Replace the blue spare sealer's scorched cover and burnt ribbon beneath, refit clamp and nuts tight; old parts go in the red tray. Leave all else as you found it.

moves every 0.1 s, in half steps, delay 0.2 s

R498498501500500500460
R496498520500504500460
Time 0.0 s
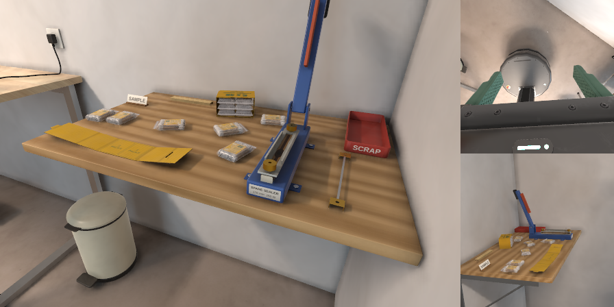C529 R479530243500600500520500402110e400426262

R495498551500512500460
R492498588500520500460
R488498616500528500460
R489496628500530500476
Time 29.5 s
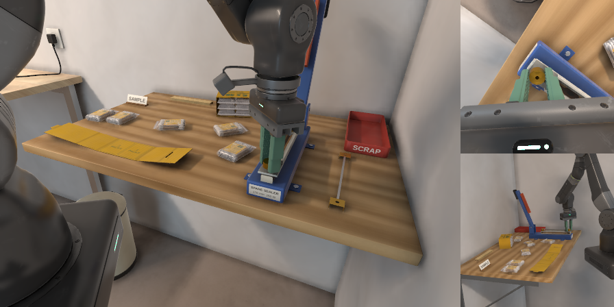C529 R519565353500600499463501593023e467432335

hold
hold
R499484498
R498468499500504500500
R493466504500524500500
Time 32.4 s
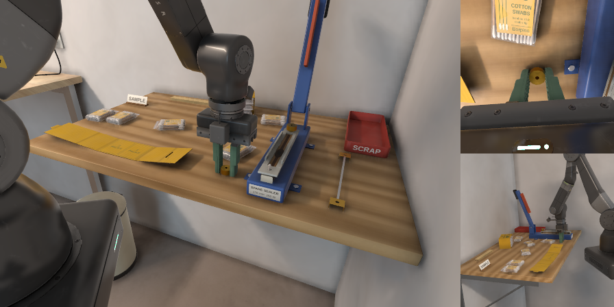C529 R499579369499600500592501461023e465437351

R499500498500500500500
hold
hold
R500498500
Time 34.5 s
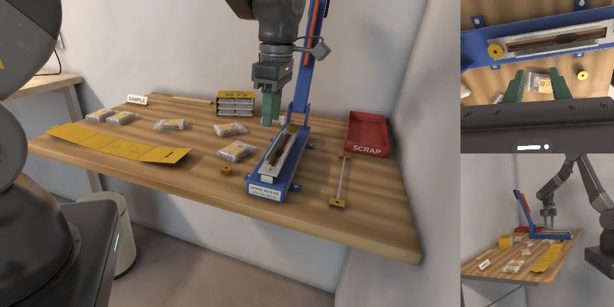C529 R525557388500600500447500415038e468437349

R547508533501598498500
R532516524501576498500
R516526511501538498500
R504532501
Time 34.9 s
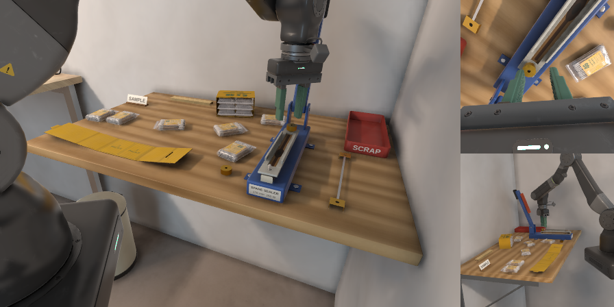C529 R536558396500600500403500475038e475443355

R499530498
R497522497
hold
hold
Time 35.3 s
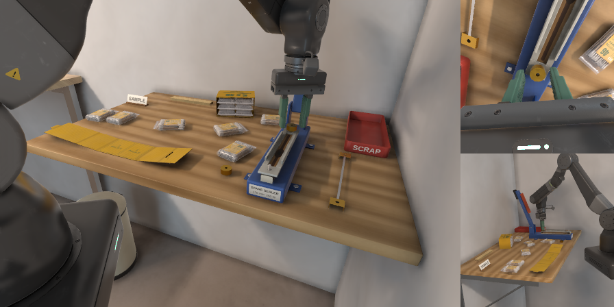C529 R539565398500600500400500492038e478447358

hold
R499498498500500500462
hold
hold
hold
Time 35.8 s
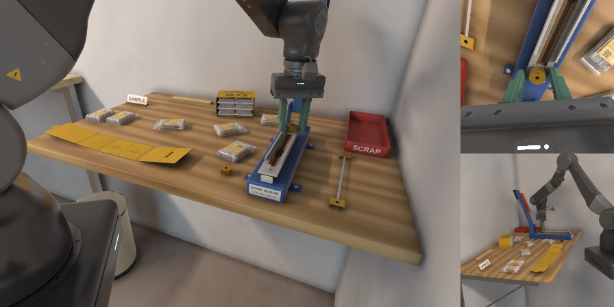C529 R538566398500600500400500492038e479448358

hold
hold
R501498498500474500500
R499498498500428500500
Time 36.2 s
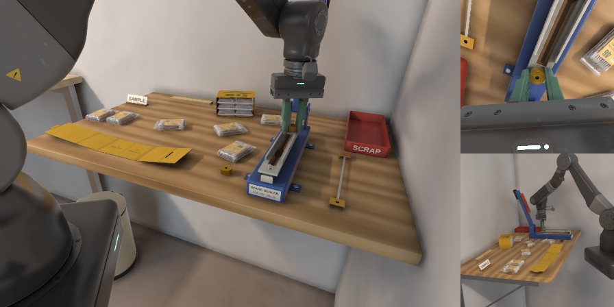C529 R538566398500600500400500492022e479448358

R499498498500396500500
R499498498500384500500
R501498498500384500500
R501498498500384500500
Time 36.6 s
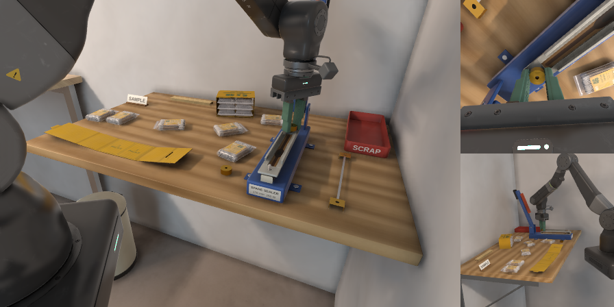C529 R538566398500600500420500439022e479448358

R501498498500384500500
R501498498500384500500
R501498498500384500500
R500498500500384500500
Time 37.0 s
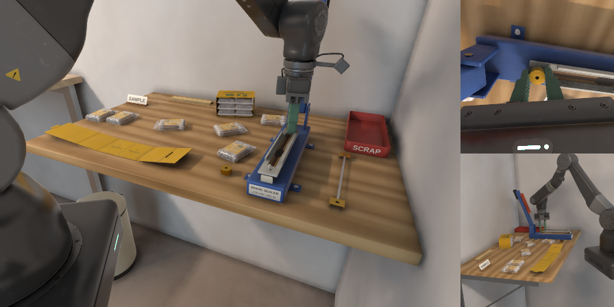C529 R538566398500600500495500400022e479448358

R500498500500384500500
R500498500500384500500
R500498500500384500500
R500498500500382500500
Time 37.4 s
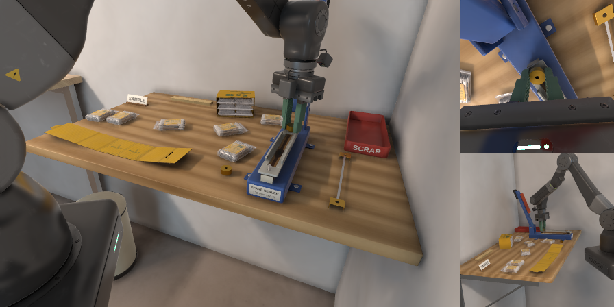C529 R538566398500600500573500432022e479448358

R500498500500382500500
R500498500500384500500
R500498500500384500500
R500498500500384500500
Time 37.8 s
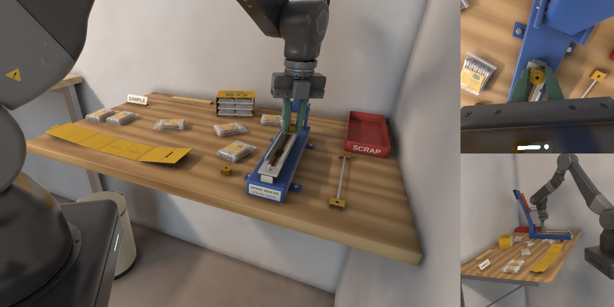C529 R538566398500600500599500513022e479448358

R498498499500384500500
R498498499500384500500
R498498499500384500500
R498498499500384500500
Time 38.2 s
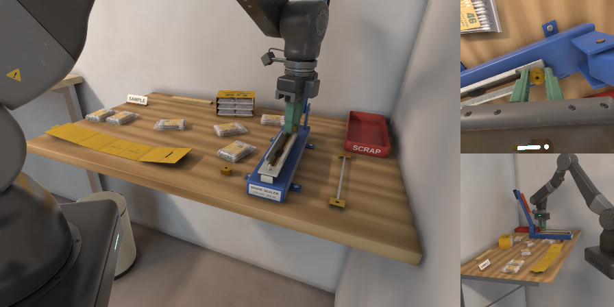C529 R539566398500600500563500578022e479448358

R498498499500384500500
R498498499500384500500
R498498499500410500500
R498498499500456500500
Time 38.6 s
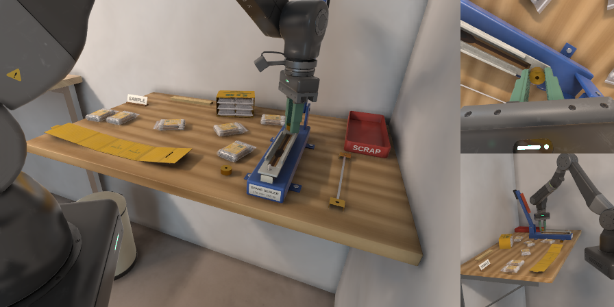C529 R539566398500600500471500596022e479448358

hold
hold
R499498498500500500510
hold
